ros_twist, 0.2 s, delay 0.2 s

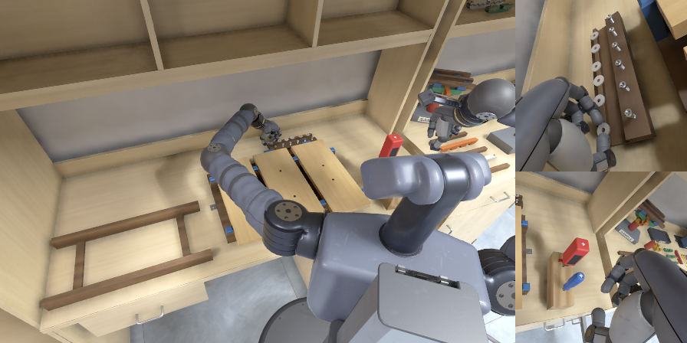R 360 -82 1135, 0 0 -100, 100 0 0, 10, tips 18 29 106, 18 65 108, 6 43 74, -10 40 66, -22 39 59. L 650 404 771, 0 1 -100, -78 63 0, 4, tips 18 -32 106, 19 -60 108, 6 -44 70, -10 -40 62, -21 -39 56. Base. Camera -314 183 1624, 66 19 -72, 28 -96 1

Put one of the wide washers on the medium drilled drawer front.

right_twist: {linear: {x: 0.000, y: 0.000, z: 0.000}, angular: {x: 0.00, y: 0.00, z: 0.00}}
right_gripper: {position: 0.010}
right_thumb: {thumb_x: 0.000, thumb_y: 0.000, thumb_z: 0.000}
right_index: {index_x: 0.000, index_y: 0.000, index_z: 0.000}
right_middle: {middle_x: 0.000, middle_y: 0.000, middle_z: 0.000}
right_ring: {ring_x: 0.000, ring_y: 0.000, ring_z: 0.000}
right_little: {little_x: 0.000, little_y: 0.000, little_z: 0.000}
left_twist: {linear: {x: 0.000, y: 0.000, z: 0.060}, angular: {x: 0.00, y: 0.00, z: 0.00}}
left_gripper: {position: 0.000}
left_thumb: {thumb_x: 0.000, thumb_y: 0.000, thumb_z: 0.000}
left_index: {index_x: 0.000, index_y: 0.000, index_z: 0.000}
left_middle: {middle_x: 0.000, middle_y: 0.000, middle_z: -0.009}
left_ring: {ring_x: 0.000, ring_y: -0.005, ring_z: -0.002}
left_little: {little_x: 0.000, little_y: -0.008, little_z: -0.006}
cmd_vel: {linear: {x: 0.000, y: 0.000}, angular: {z: 0.00}}
